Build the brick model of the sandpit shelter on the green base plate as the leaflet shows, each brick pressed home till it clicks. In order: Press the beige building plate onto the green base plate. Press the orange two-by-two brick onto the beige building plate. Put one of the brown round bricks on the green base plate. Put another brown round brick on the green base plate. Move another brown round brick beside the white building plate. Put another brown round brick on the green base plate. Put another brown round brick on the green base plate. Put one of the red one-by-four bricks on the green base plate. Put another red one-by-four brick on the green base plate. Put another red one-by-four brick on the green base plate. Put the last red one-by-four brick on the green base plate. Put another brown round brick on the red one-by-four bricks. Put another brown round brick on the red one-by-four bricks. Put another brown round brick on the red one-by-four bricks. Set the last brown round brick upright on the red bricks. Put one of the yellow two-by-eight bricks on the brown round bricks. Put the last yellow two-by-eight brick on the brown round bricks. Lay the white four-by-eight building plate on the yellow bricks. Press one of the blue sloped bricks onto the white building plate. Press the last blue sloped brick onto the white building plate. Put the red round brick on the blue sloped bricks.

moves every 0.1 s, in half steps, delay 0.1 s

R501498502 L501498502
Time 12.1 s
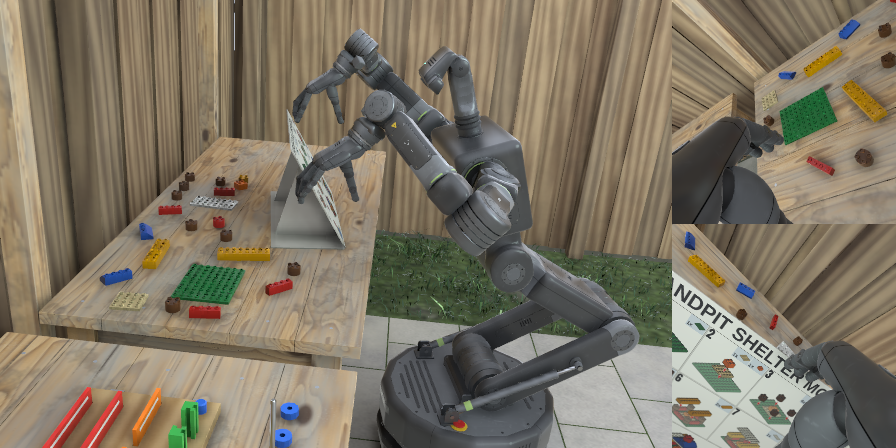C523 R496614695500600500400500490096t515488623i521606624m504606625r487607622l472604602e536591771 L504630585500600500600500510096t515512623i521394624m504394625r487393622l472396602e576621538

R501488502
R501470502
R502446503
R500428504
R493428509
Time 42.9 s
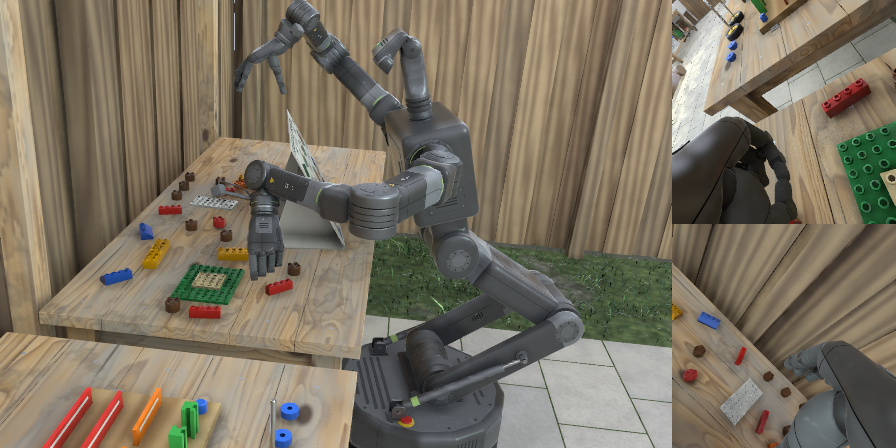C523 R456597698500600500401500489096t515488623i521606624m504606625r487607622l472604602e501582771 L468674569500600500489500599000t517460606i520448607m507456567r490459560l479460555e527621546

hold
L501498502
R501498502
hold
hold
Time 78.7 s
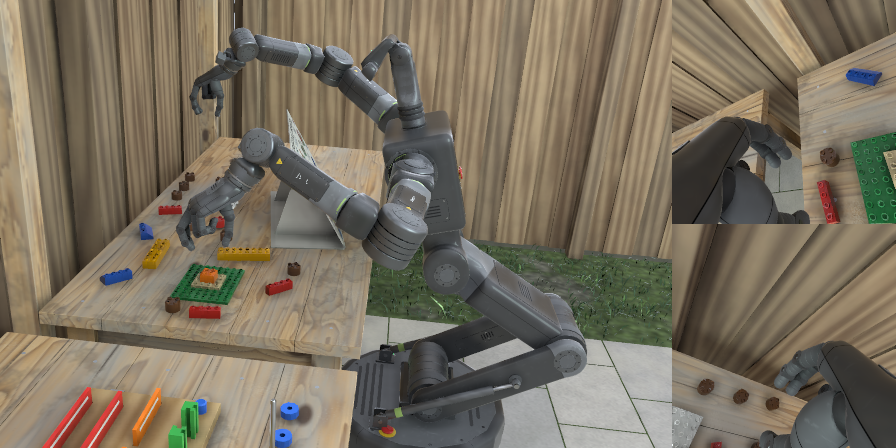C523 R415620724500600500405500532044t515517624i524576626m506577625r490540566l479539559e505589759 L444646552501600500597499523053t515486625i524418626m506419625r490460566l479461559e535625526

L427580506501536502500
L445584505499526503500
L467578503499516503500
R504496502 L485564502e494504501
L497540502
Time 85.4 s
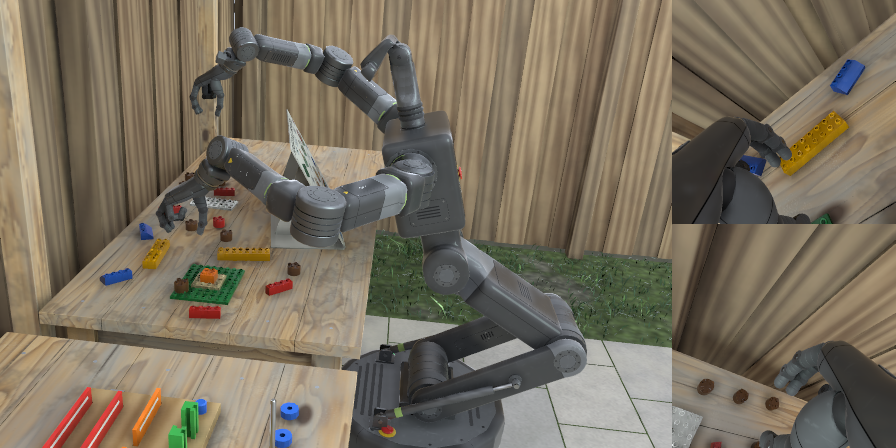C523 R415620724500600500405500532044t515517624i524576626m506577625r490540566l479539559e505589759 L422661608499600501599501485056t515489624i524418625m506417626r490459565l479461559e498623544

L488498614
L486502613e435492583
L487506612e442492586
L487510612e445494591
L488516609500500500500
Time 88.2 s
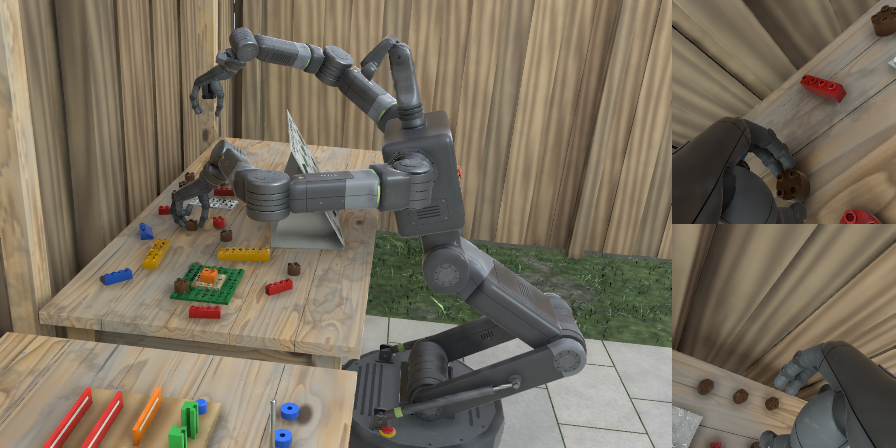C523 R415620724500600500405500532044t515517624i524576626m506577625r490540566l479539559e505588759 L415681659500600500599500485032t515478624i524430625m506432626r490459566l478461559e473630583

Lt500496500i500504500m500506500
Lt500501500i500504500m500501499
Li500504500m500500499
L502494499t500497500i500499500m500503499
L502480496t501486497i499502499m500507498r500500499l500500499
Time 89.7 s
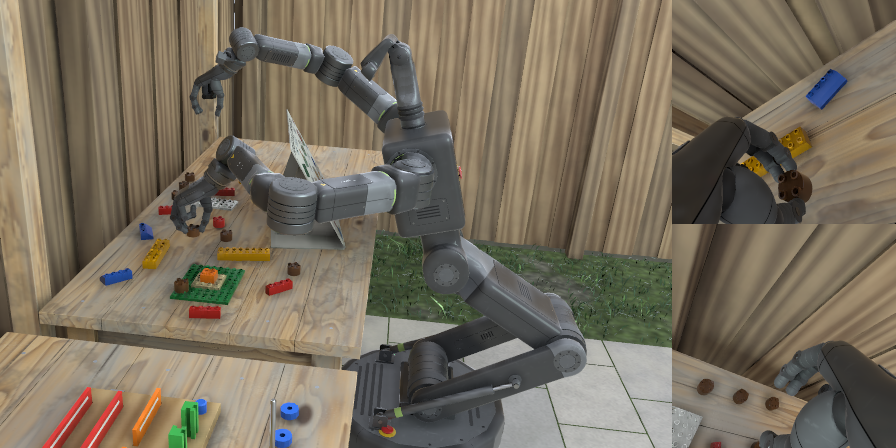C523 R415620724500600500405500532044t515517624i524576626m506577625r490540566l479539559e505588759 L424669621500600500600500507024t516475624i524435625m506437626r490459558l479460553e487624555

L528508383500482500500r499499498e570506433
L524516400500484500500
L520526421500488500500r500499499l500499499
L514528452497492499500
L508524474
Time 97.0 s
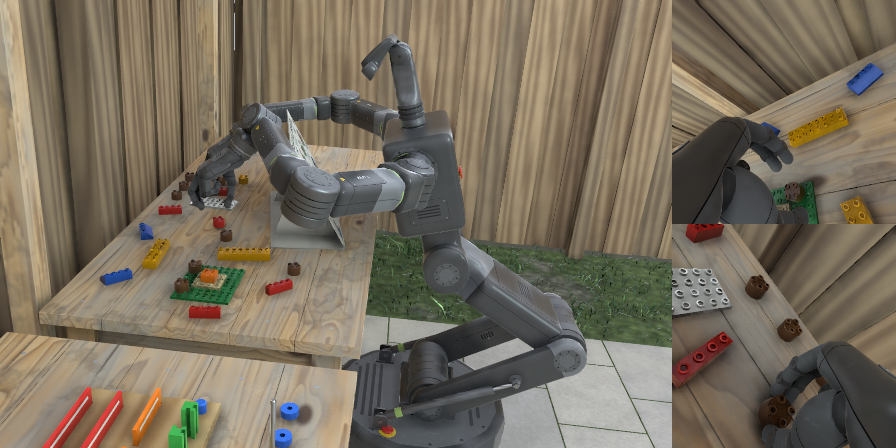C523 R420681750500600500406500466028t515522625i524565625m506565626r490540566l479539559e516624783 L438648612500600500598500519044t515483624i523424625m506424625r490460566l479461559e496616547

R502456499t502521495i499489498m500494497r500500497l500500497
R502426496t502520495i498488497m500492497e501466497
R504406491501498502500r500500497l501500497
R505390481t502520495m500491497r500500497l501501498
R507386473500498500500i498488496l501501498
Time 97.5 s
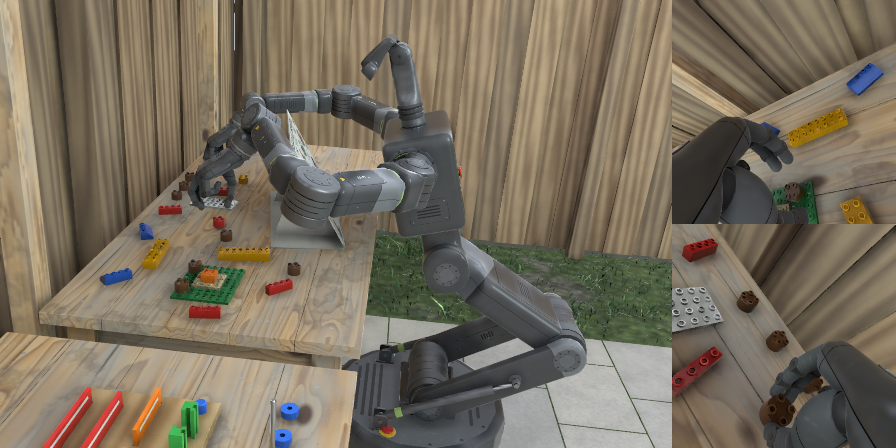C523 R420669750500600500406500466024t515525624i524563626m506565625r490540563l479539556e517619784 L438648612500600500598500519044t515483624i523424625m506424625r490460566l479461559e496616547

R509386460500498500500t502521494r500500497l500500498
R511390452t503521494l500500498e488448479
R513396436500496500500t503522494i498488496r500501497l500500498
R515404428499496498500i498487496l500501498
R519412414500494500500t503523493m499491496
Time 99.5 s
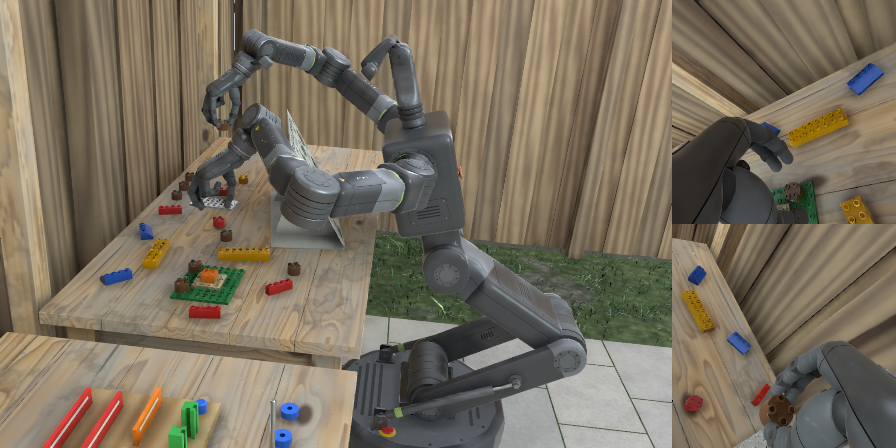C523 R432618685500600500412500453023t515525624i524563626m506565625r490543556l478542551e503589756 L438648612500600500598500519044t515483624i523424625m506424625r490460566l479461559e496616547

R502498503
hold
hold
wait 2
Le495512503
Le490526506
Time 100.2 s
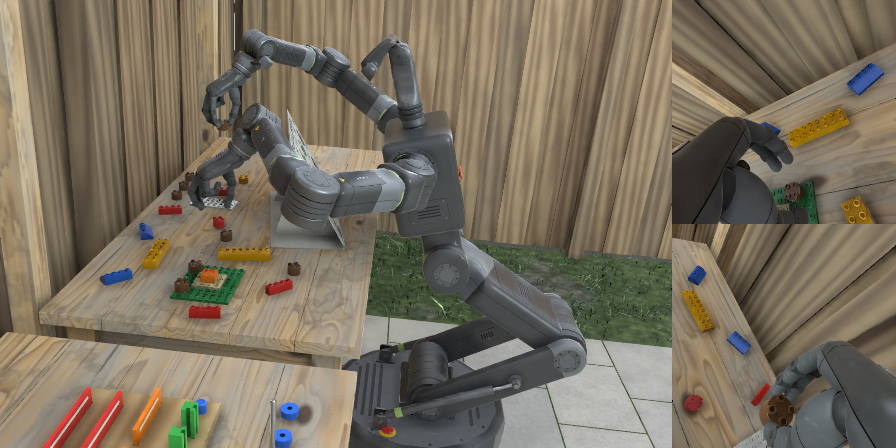C523 R432618686500600500412500453023t515525624i524563626m506565625r490543556l478542551e503589756 L438648612500600500598500519044t515483624i523424625m506424625r490460566l479461559e496616547

Le485544509
Le485546509
Le486546511
Le487544513
R504496502 L505482497
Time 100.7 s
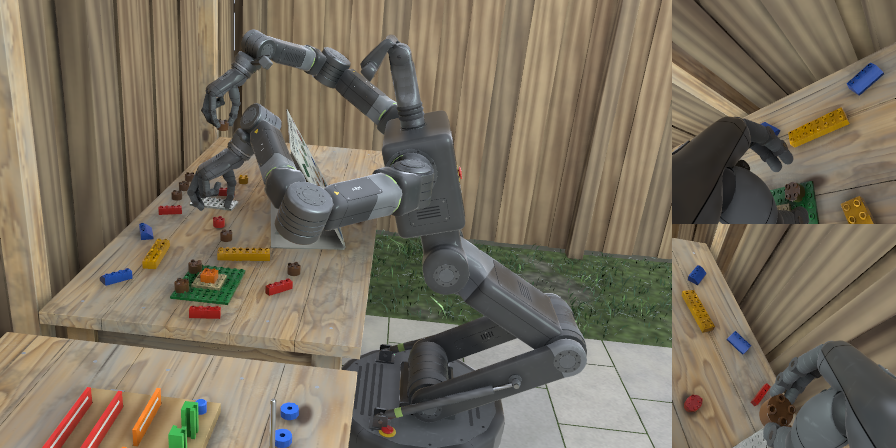C523 R432618686500600500412500453023t515525624i524563626m506565625r490543556l478542551e503589756 L438648612500600500598500519044t515483624i523424625m506424625r490460566l479461559e493625548

L507464491
L512442474500504500500
L523430452500508500500
L533426427500512500500
Rt504526492i497484494m499491497 L540430411500514500500
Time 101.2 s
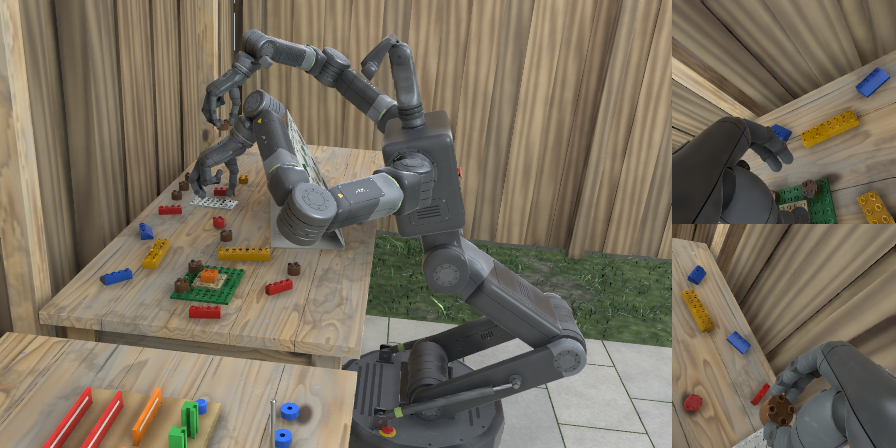C523 R432618686500600500412500453023t515525624i524563626m506565625r490543556l478542551e503589756 L441637605500600500599500516044t515483624i523424625m506424625r490460566l479461559e495625547

L545438404500516500500e579484441
L550444400500518500500
L554448398500518500500
L555450397500518500500
L558454398500518500500
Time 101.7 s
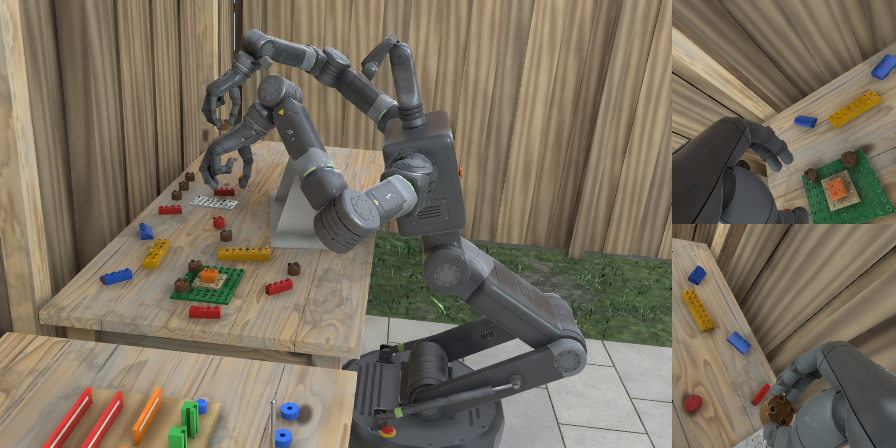C523 R432618686500600500412500453023t515525624i524563626m505565625r490543556l478542551e503589756 L452624581500600500600500502044t515483624i523424625m506424625r490460566l479461559e514622533

L561454399500520500500
L563456402500520500500
L567458405498520501500
L572458406498518501500
L577458410499518498500
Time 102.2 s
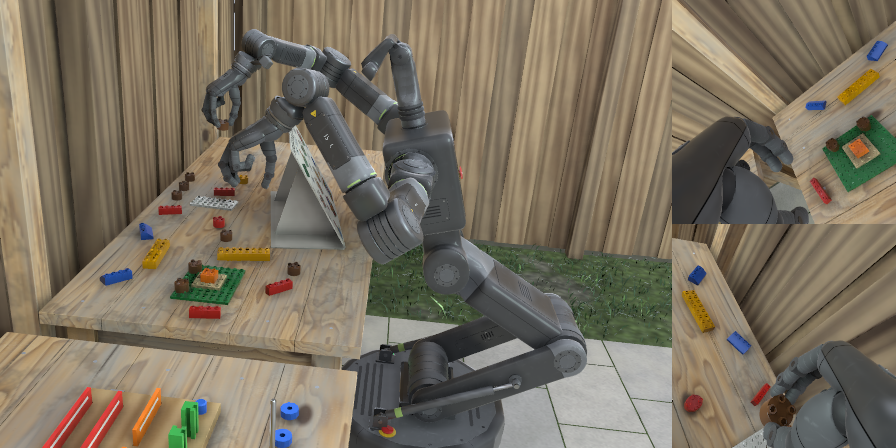C523 R432618686500600500412500453023t515525624i524563626m505565625r490543556l478542551e503589756 L467613557499600500599501486044t515483624i523424625m506424625r490460566l479461559e533623526

L569462429499516498500
L555472451499514498500
L543478470500510500500
L540482474500508500500
L540480474500506500500
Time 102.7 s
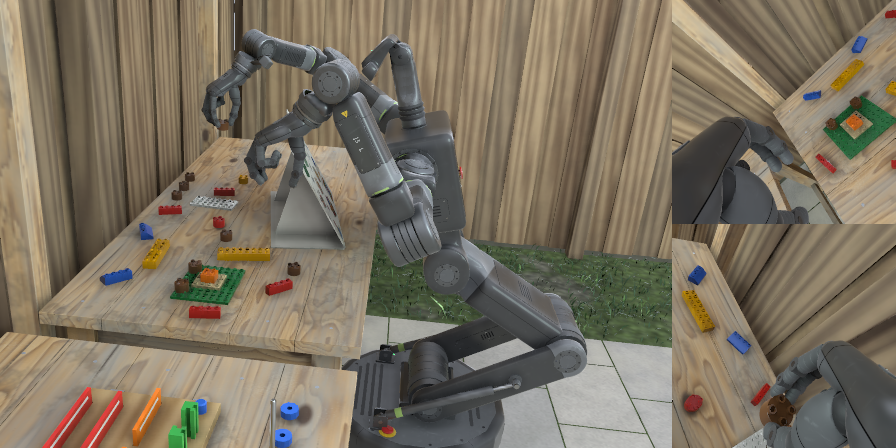C523 R432618686500600500412500453023t515525624i524563626m505565625r490543556l478542551e503589756 L480606542500600501597500475044t515483624i523424625m506424625r490460566l479461559e542623525

L541482478500506500500e516496500
L540480488500506500500
Re501498497 L541480494497506499500e541480499
L542480496e545476501
L540480497499504498500e548478502
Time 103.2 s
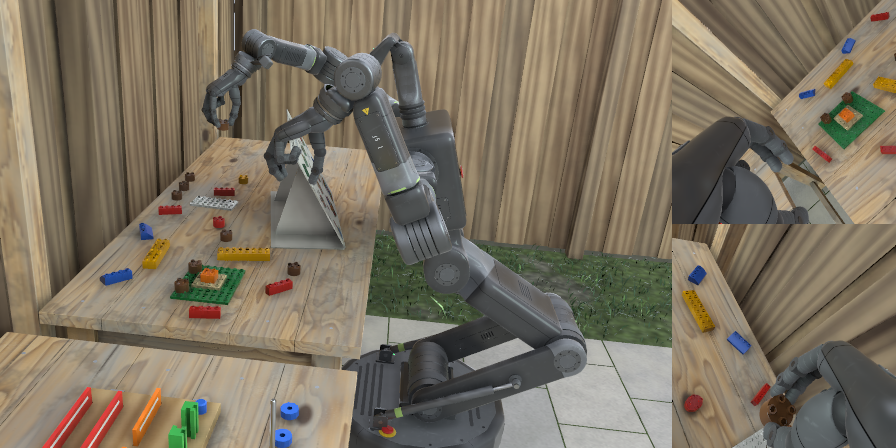C523 R432618686500600500412500453023t515525624i524563626m505565625r490543556l478542551e503589756 L490603538500600500595500470044t515483624i523424625m506424625r490460566l479461559e547622524

L543480502500504500500e541482503
L559472525e567472507
L577466555500496500500e598456516
L572468590500490500500e618440530
L550478612500484500500e613430542
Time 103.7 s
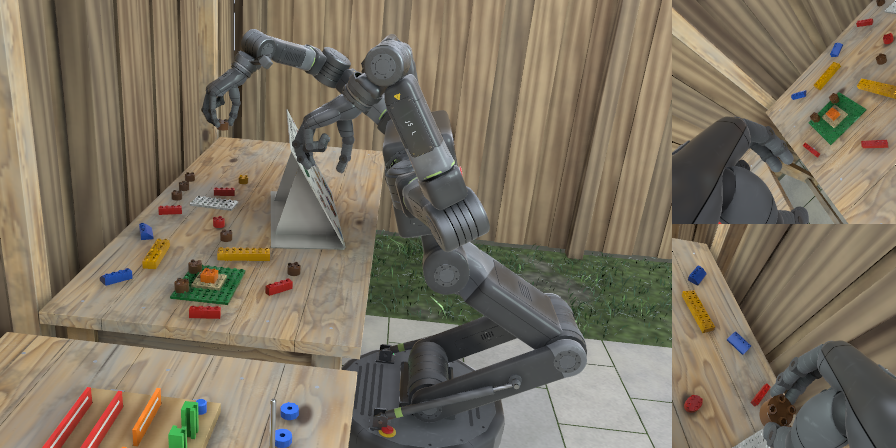C523 R432618686500600500412500453023t515525624i524563626m505565625r490543556l478542551e503589756 L503597543500600500595500470044t515483624i523424625m506424625r490460566l479461559e562614526

L525490625502480499500e586432542
Rt503525492i498483493 L508498623503476501500e555440537
L498512603503478501500
L495520577503482501500
L496516544503490501500
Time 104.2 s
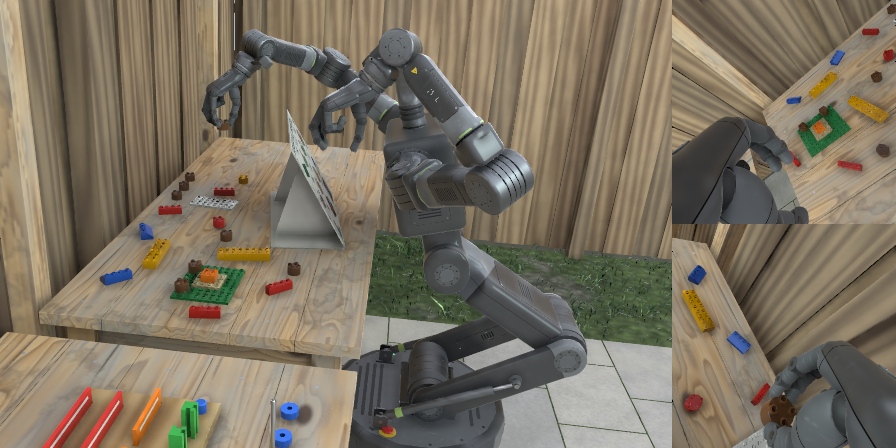C523 R432618686500600500412500453021t514526624i525559624m505566626r490543556l478542551e502589756 L508596570500600499599500486044t515483624i523424625m506424625r490460566l479461559e581599535

Rt501514495i499498500m500491496 L500506519
Rt501508497i499498501m500495498
Rt499489504i501508504m501504503r500497510l501497509
Rt499493505i501503503m501502504
Rt500496504i501500502m501501503
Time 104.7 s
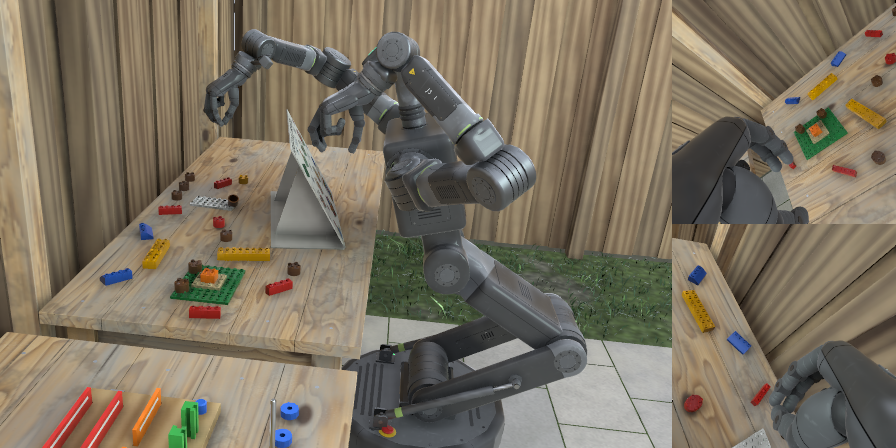C523 R432618686500600500412500453002t515539622i523555624m506557623r490540561l479539556e502589756 L507598574500600500599500489044t515483624i523424625m506424625r490460566l479461559e582597536

Rt500502501i500496500m500497501
Rt500506500i500494500m500495500
Rt500505500i500496500m500495500
Rt500504500m500496500
Rt501509497i499494498m500495498r500500499l500501499
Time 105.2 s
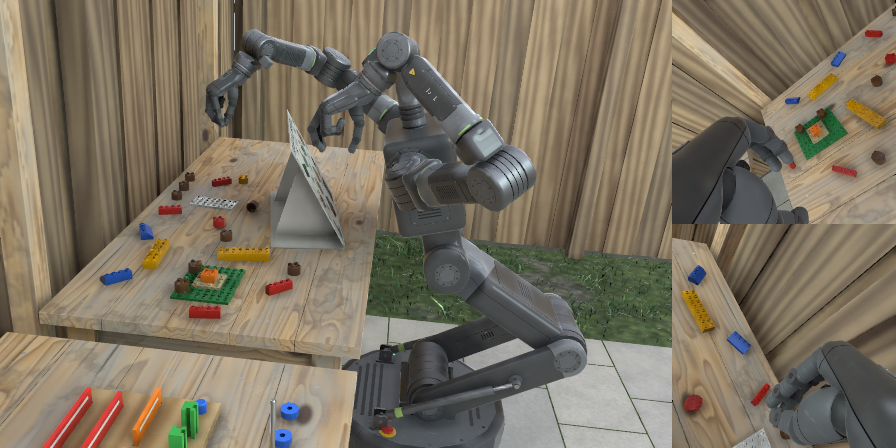C523 R432618686500600500412500453000t515541625i524551626m506552625r490540566l479539560e502589756 L507598574500600500599500489044t515483624i523424625m506424625r490460566l479461559e582598536

Rt502518492i498491496m499491495r500500497l500500497 L502496503
Rt502513495i498493497m499494497l501500497
Rt501504499i499498499m500498499r500500497l501501497
Rt501502500i499499500m500499500r500500497l501501497
Ri499498499l500500498
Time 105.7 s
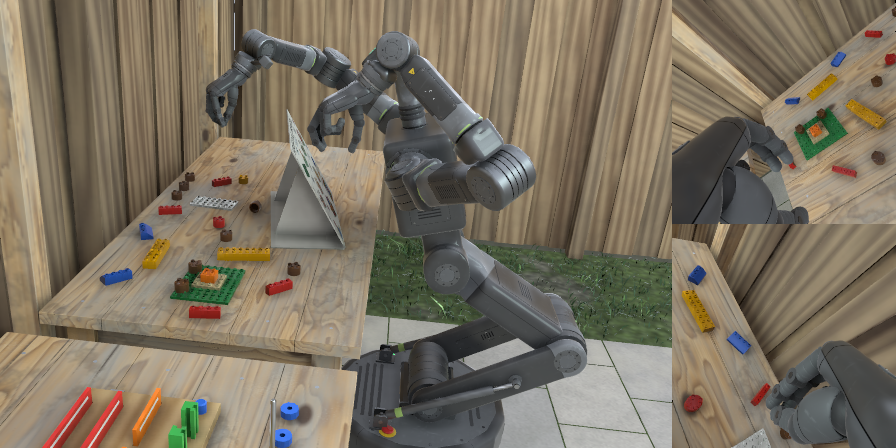C523 R432618686500600500412500453000t515543624i524550625m506551625r490540562l479540556e502589756 L507598574500600500599500489044t515483624i523424625m506424625r490460566l479461559e582597536

Rr500501498l500501498
Rt500503499i499498499r500501500l500501500
Rm500498499l500500501
hold
hold
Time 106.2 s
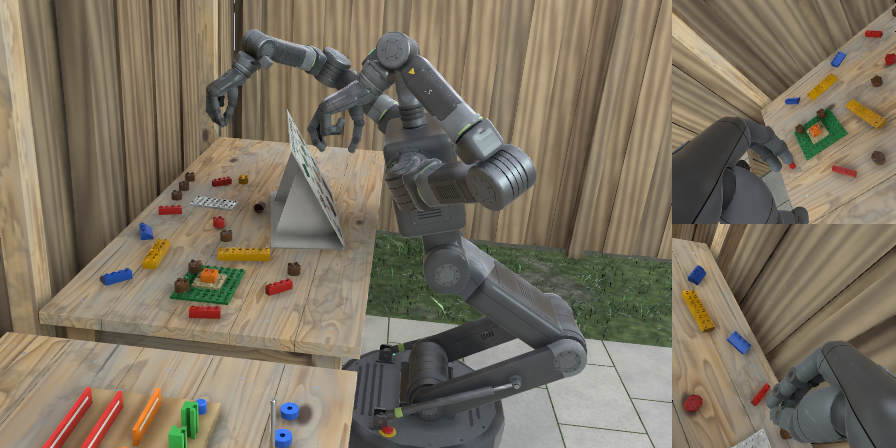C523 R432618686500600500412500453000t515542624i524551626m506551625r490541560l479540555e502589756 L507598574500600500599500489044t515483624i523424625m506424625r490460566l479461559e582597536

hold
hold
Rt501504499
hold
hold
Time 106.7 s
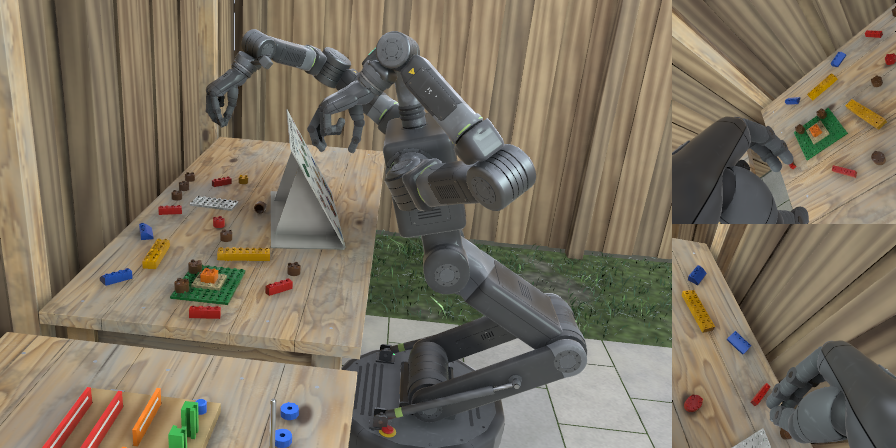C523 R432618686500600500412500453000t515543624i524551626m506551625r490541561l479540555e502589756 L507598574500600500599500489044t515483624i523424625m506424625r490460566l479461559e582597536

hold
hold
Rt500503499
hold
hold
hold
Rt501503499
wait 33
R503496505
R505484516500504500500t500501499i500500499m500501499r500500501
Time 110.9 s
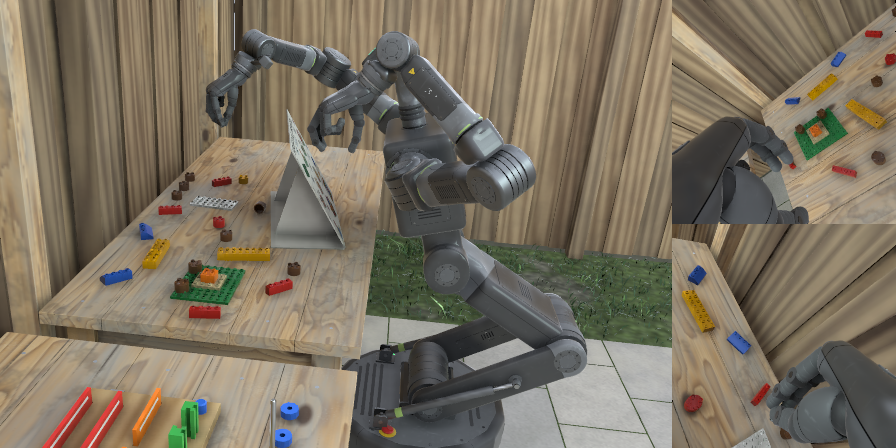C523 R432618686500600500412500453000t515542624i524551626m506551625r490541561l479540555e502589756 L507598574500600500599500489044t515483624i523424625m506424625r490460566l479461559e582597536

R507470531500510500500t500491500i501508500m500510500r500500502l500500502
R510466557500520500500t500482500i502517500m500519500r500499503l500500503
R513476581500530500500t500479500i501519500r500499503
R515486603500536500500t500486500i499515500m500512500l500500502e543492549
R517492611500540500500r500500502e552496555
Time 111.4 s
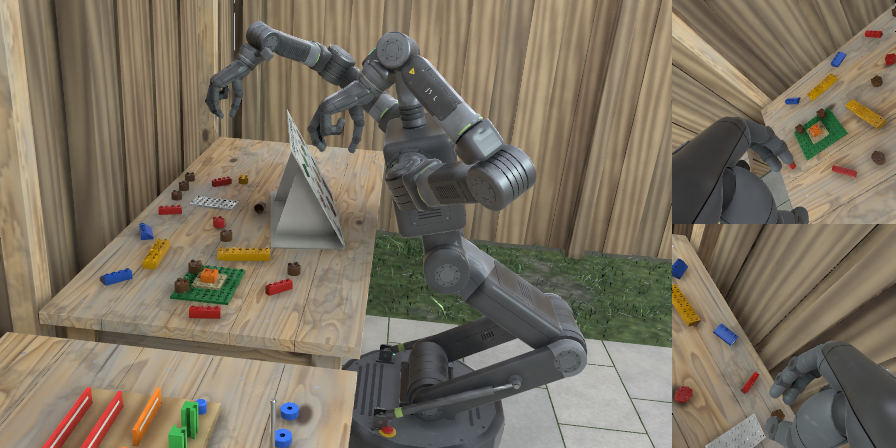C523 R433613695500600500407500464024t515527624i525566625m506568625r490540564l479540558e507588761 L507598574500600500599500489044t515483624i523424625m506424625r490460566l479461559e582597536

R516498614500540500500i499503500m500503500e550500554
R517502611500540500500l500499501e545506548
R515504603500538500500e542508543
R516506593500534500500e538508536
R512504574500528500500
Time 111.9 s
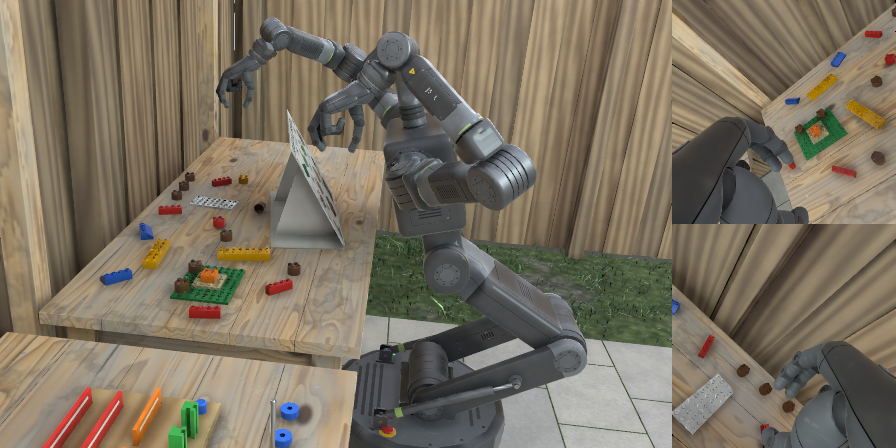C523 R437613721500600499400500496038t515520624i524573625m506573625r490540566l478539560e518588773 L507598574500600500599500489044t515483624i523424625m506424625r490460566l479461559e582597536

R509504555502520499500
R506502529
R504500511500504500500
R501498502
R500498500500500500500
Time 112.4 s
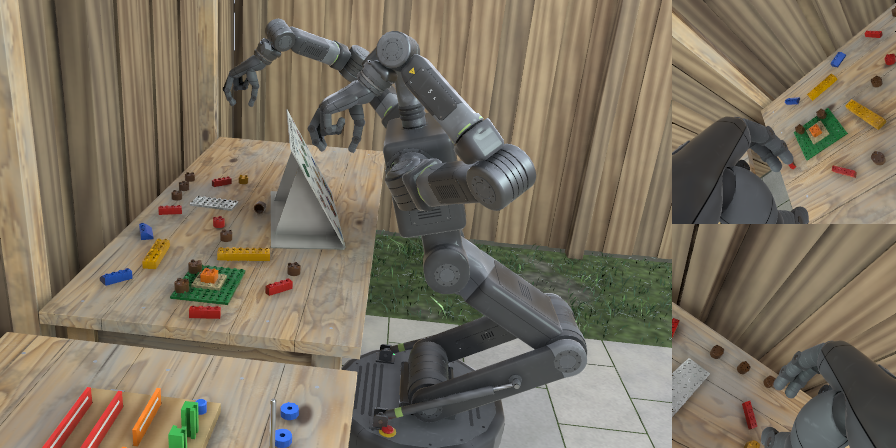C523 R438614733500600500401500511038t515520624i524573625m506573625r490540566l478539560e523590777 L507598574500600500599500489044t515483624i523424625m506424625r490460566l479461559e582597536

hold
R503498501 L511494498t500505500i500494500m500494500
L525484495500496500500t500506500
L549482492500494500500
L575490493500492500500t500502500
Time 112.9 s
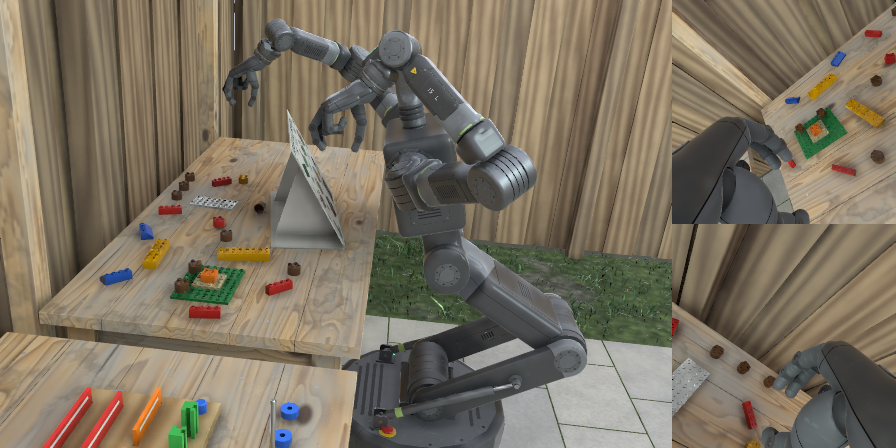C523 R438614733500600500401500511038t515520624i524573625m506573625r490540566l478539560e522590777 L509597574500600500599500489052t515487624i523419625m506419626r490460566l479461559e583598536

L565512515500500500500
L521532551500512500500
L470546578499524498500
L439546585499530498500
R498500501 L423542583500532500500
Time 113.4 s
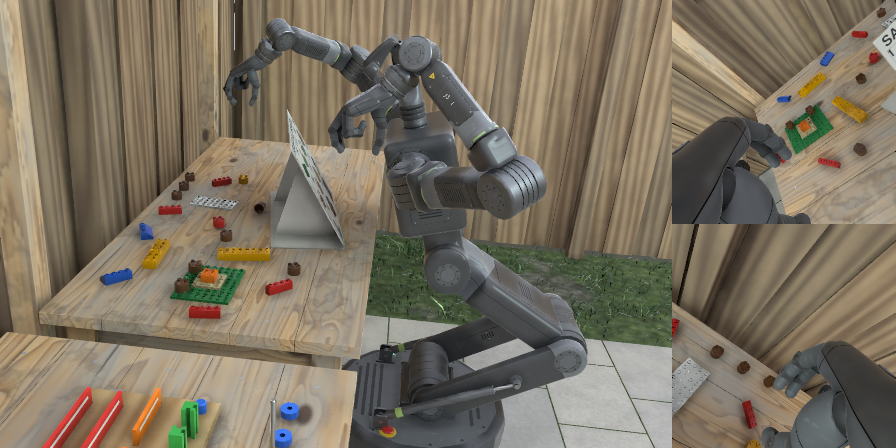C523 R439614733500600500401500511038t515520624i524573625m506573625r490540566l478539560e523590777 L517601581500600500599500485056t515489624i523418625m506418625r490460566l479461559e586601536

L418540581501534502500e430452492
L416540578501534502500e427446499
L417540575501536502500e421444505
L416540573503536501500
L414542574503538501500
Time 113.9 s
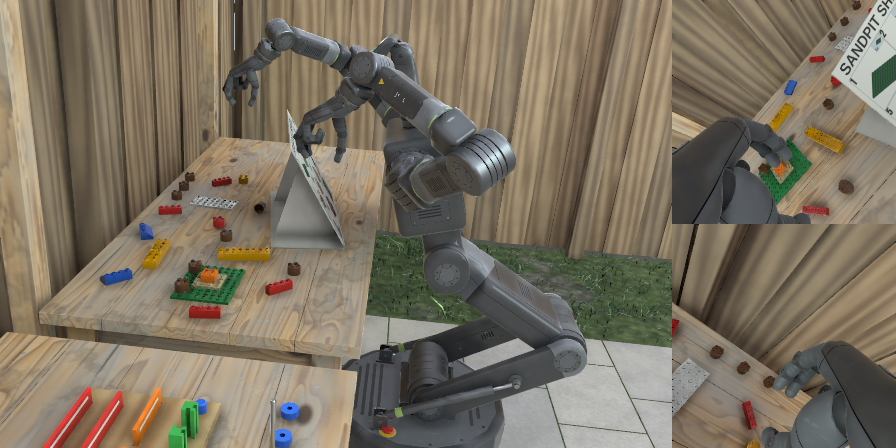C523 R438614733500600500401500511038t515520624i524573625m506573625r490540566l478539560e523589777 L498611600500600499591499459056t515489624i523418625m506418625r490460566l479461559e570589535

L413542573501538502500
L413544573501540502500
L414546570501542502500
L415550569501542502500
L418552565501542502500
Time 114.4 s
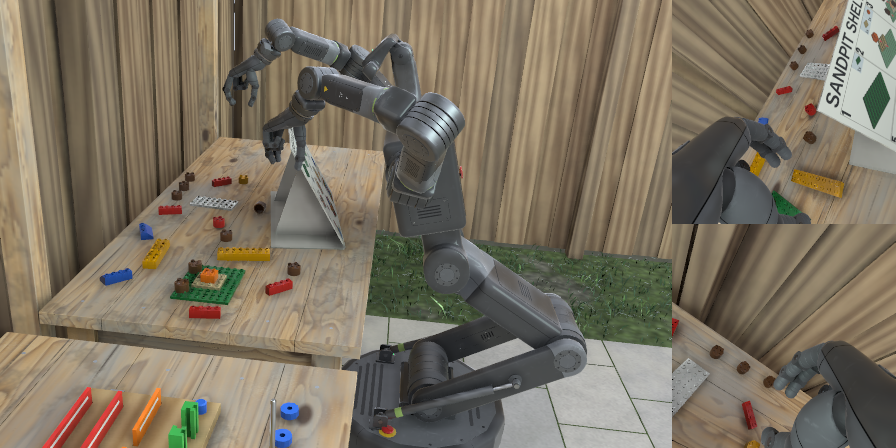C523 R438614733500600500401500511038t515520624i524573625m506573625r490540566l478539560e523589777 L477622617501600499573499432056t515489624i523418625m506418625r490460566l479461559e546577542

L421554563504542502500
L422556560504542502500
L424562559501542502500
L427568557501540502500e380544541
L432576554501540502500e381568535
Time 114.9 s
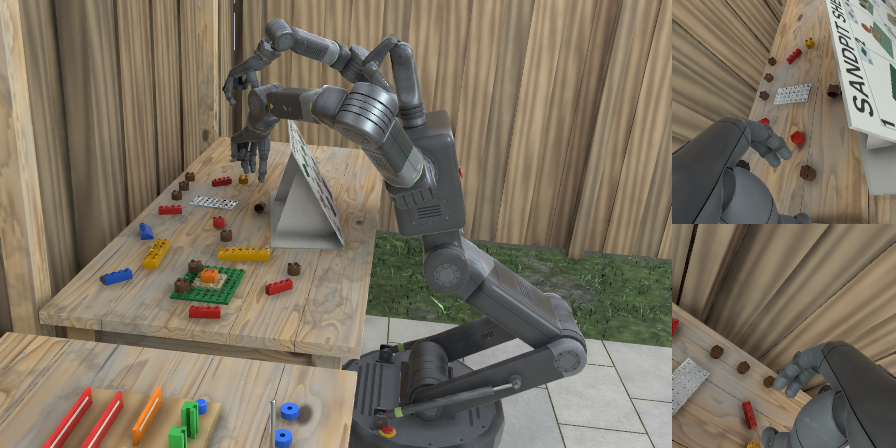C523 R438614733500600500401500511038t515520624i524573625m506573625r490540566l478539560e523589777 L458636632501600499545499411056t515489624i523418625m506418625r490460566l479461559e517577551

L435584548501538502500e389582533
L442592544501538502500e399590534
L453596535503530501500e420580534
L467596527503522501500e438570530
L480580514501514502500
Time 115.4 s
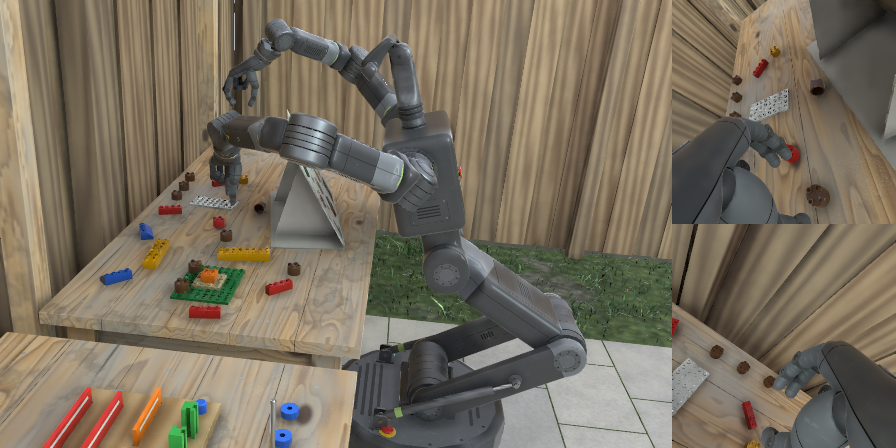C523 R438614733500600500401500511038t515520624i524573625m506573625r490540566l478539560e523590777 L444657644501600499516499401056t515489624i523418625m506418625r490460566l479461559e492594560

L492564507
L497540502
hold
L503504501
hold
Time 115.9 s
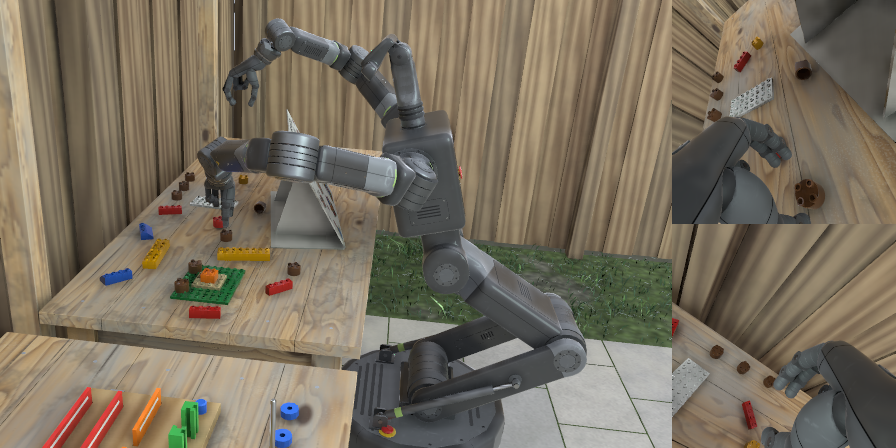C523 R438614733500600500401500511038t515520624i524573625m506573625r490540566l478539560e523590777 L440671646500600500509500400056t515489624i523418625m506418625r490460566l479461559e486602563

L502498499
hold
hold
L502496499
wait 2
L501516497t500494500i500505500m500505500
L501536497
L501548497i500505500m500505500
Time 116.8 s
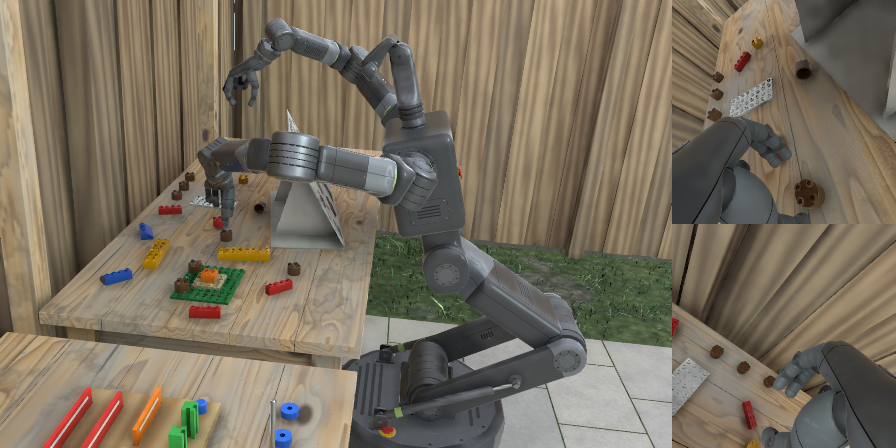C523 R438614733500600500401500511038t515520624i524573625m506573625r490540566l478539560e523590777 L440671646500600500510500400054t515487624i523419625m506419626r490460566l479461559e486602563

L500540500t500496500i500505500m500505500
L502526499t500496500i500505500m500505500
L502516499t500496500i500505500m500505500
Lt500496500i500504500m500505500
Lt500496500i500504500m500505500
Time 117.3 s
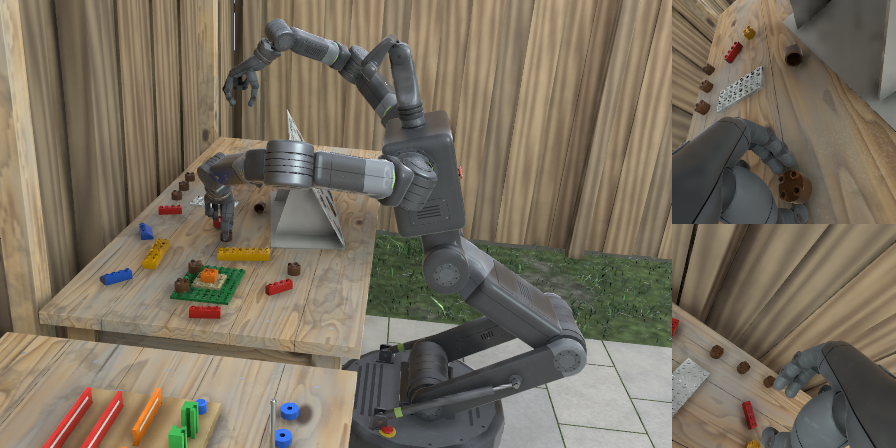C523 R438614733500600500401500511038t515520624i524573625m506573625r490540566l478539560e523590777 L440680645500600500510500400037t515480625i523428625m506427625r490460566l479461559e485606563

Lt500496500i500504500m500505500
Lt500495500i500504500m500505500
Lt500495500i500504500m500505500
Lt500499500i500501500m500501500
Lt500490498i500504499m500504498r500500498l500500499
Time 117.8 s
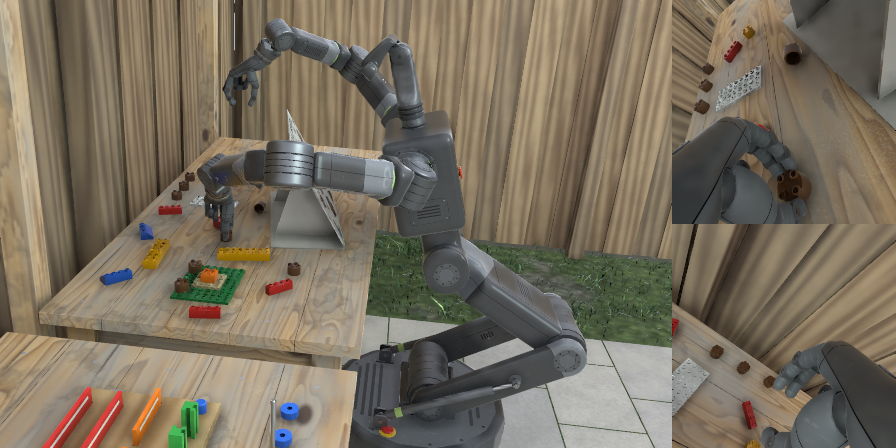C523 R438614733500600500401500511038t515520624i524573625m506573625r490540566l478539560e523590777 L440680645500600500510500400027t515476625i524433626m506434626r490460566l479461559e485607563

L502496499t501481494i499508497m500508496r500500497l500500497
L503480498t502475492i498511497m500511495
L506460494r500500497l501499497
L511446472t502476492i498513496m499512495r500500497
L516446444i499513496r500500497l501499498
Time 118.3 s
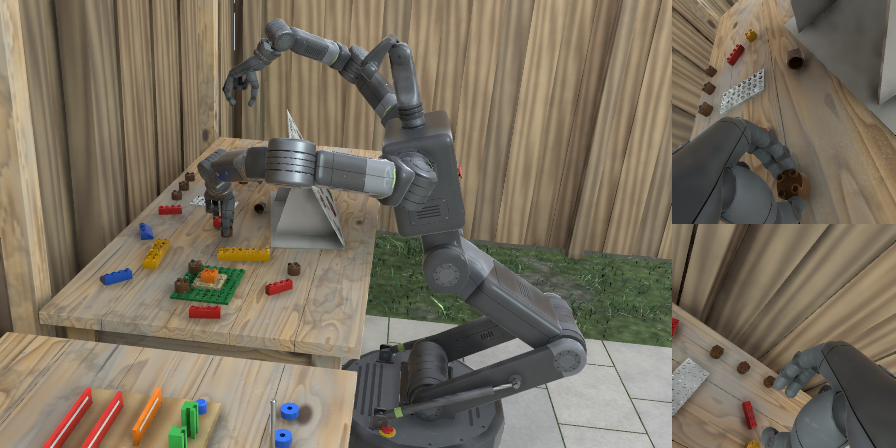C523 R438614733500600500401500511038t515520624i524573625m506573625r490540566l478539560e523590777 L441676645500600500509500400024t515473624i523433625m506435625r490460563l479460556e485605563

L521452418r500500497l500500498
L525462404
L527472396r500499497l500500498
L527482393
L528490395
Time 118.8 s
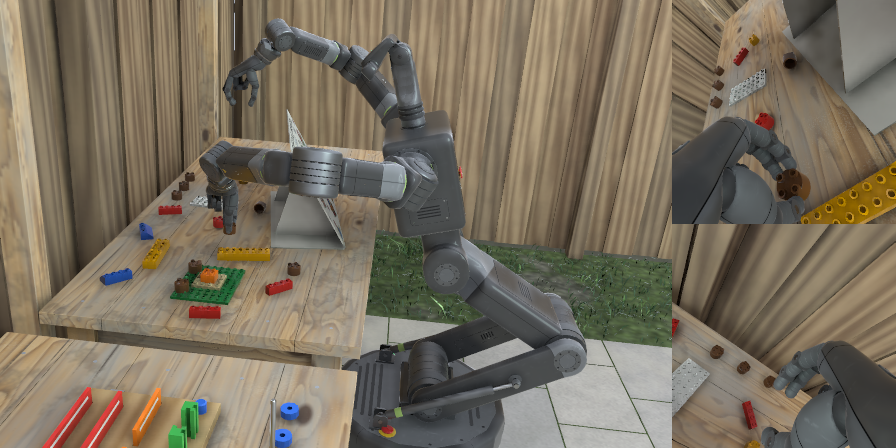C523 R438614733500600500401500511038t515520624i524573625m506573625r490540566l478539560e523590777 L446667624500600500510500400024t515473624i524434625m505435625r490460558l479460553e498604548

L528498395r500499498l500499499
L527506396
L527518400
L524530418r500498499l500499499
L517538439
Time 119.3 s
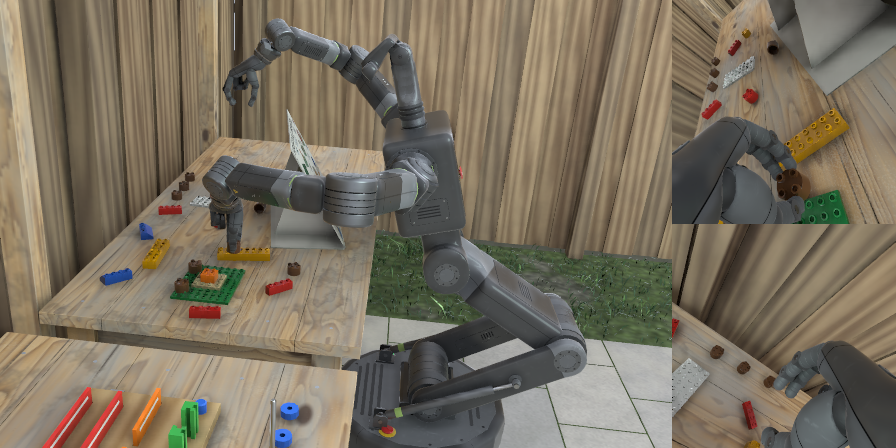C523 R438614733500600500401500511038t515520624i524573625m506573625r490540566l478539560e523590777 L452669599500600500510500400024t515473624i524434625m505435625r490459556l478458551e515612535

L510536466
L505528485
L502514496
hold
hold
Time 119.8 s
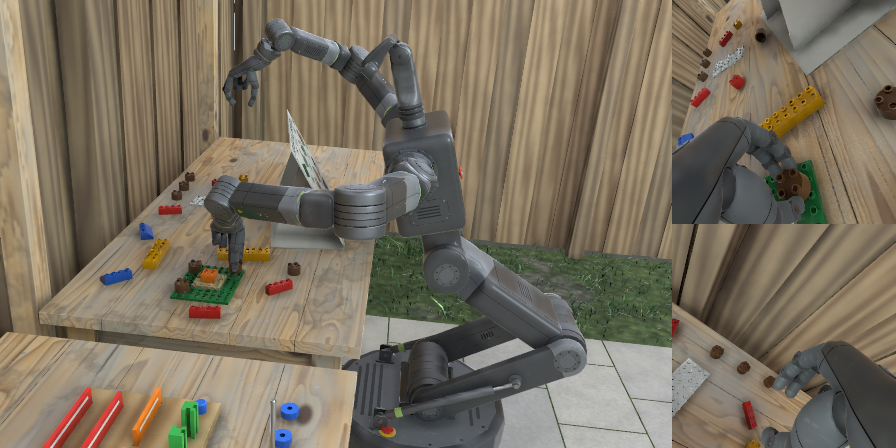C523 R438614733500600500401500511038t515520624i524573625m506573625r490540566l478539560e523590777 L454676592500600500510500400024t515473624i524434625m505435625r490457556l478458551e519616531

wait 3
L502498503
hold
L502498503
hold
hold
L503502501502500499500
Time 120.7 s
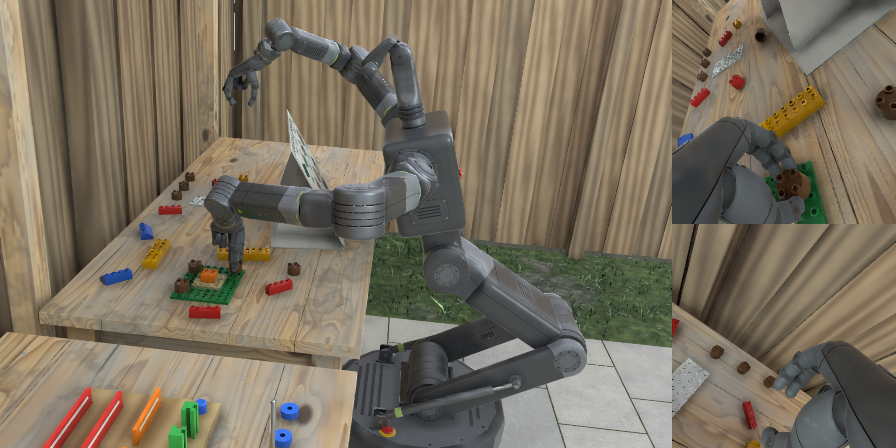C523 R438614733500600500401500511038t515520624i524573625m506573625r490540566l478539560e523590777 L454676593500600500510500400024t515473624i524434625m505435625r490457556l478458551e519616532

L502508499501500497500
L502510499501500497500
L500508500
L501506502
L503508501
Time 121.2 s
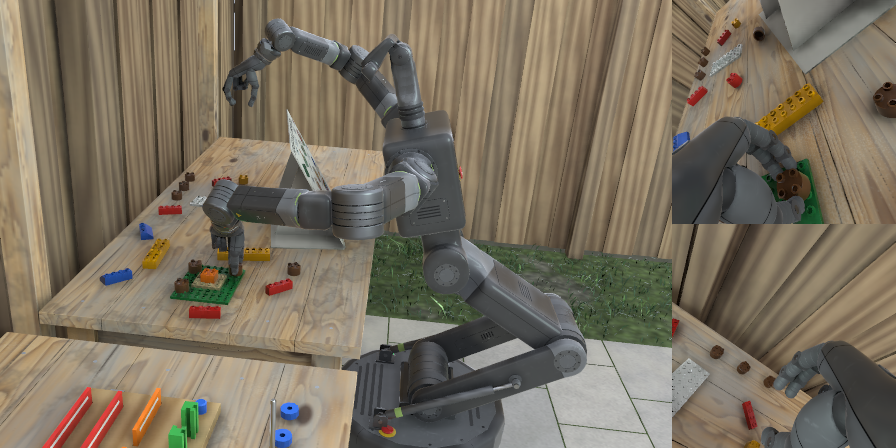C523 R438614733500600500401500511038t515520624i524573625m506573625r490540566l478539560e523590777 L453678593502600500509500400024t515473624i524434625m505435625r490457556l478458551e518616532

L503510501
L503516501
L503522501
L504526500i497513496m501510496
L503522498
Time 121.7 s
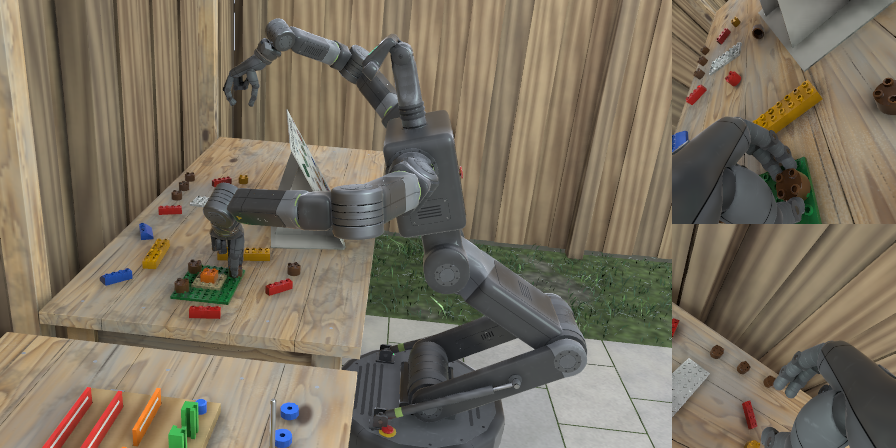C523 R438614733500600500401500511038t515520624i524573625m506573625r490540566l478539560e523590777 L453680593501600501510501400023t515474624i524434625m505436624r490457556l478458551e518616532

hold
L503518498i499511497m500511497
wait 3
L505510497t501487497i499506499m500505498
L505502497t499500500i499500500m500501500
L504500500t500501500i500499500m500499500
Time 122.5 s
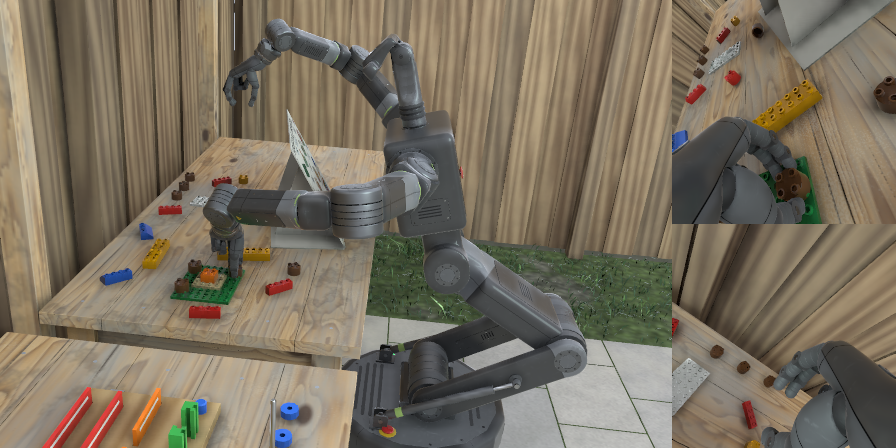C523 R438614733500600500401500511038t515520624i524573625m506573625r490540566l478539560e522590777 L453680593501600500510500400024t516474624i524434625m506436624r490457556l478458551e518616532

L504496500t500502500i500499500m500499500
L504486500t500502500i500498500m500498500
L507472500t500502500i500498500m500497500
L516454504t500507500i500492500m500490500r500502504l500502503
L534446510t500512500i500487500m500485500l500501503
